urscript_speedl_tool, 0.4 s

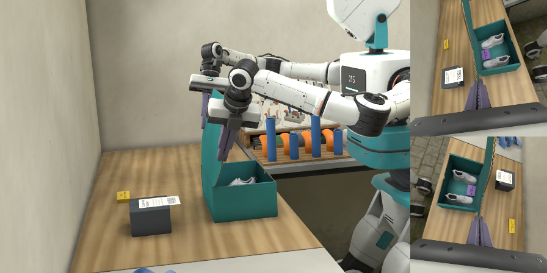R -21 339 1818, -15 91 -40, -97 -20 -10, 2. L 22 353 1442, -24 86 45, 97 21 13, 2. Base. Camera 568, -1 20 98, 100 7 0

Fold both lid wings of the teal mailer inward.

speedl(in_tool([0.003, -0.026, 0.001, -0.18, 0.00, 0.52]), a=5) # right
rq_move(255) # right
speedl(in_tool([0.005, 0.038, 0.003, 0.24, -0.01, -0.51]), a=5) # left
rq_move(255) # left
set_base([0.000, 0.000, 0.000])
